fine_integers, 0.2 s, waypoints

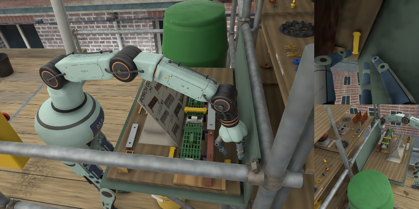R 738 -183 137, 26 -7 -96, 95 -12 27, 39, tips 0 -48 145, 13 12 155, -15 8 155. Base. Camera 620 -771 879, -21 73 -65, 98 18 -11
73807,-18290,13731,21882,19128,2316,3867,0,-4768,14512,1287,1212,15541,-1483,758,15514,0,0,0

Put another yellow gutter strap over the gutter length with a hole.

73810,-18290,11432,21871,19122,2331,3810,0,-4802,14565,1273,1199,15499,-1497,753,15514,0,-2,0
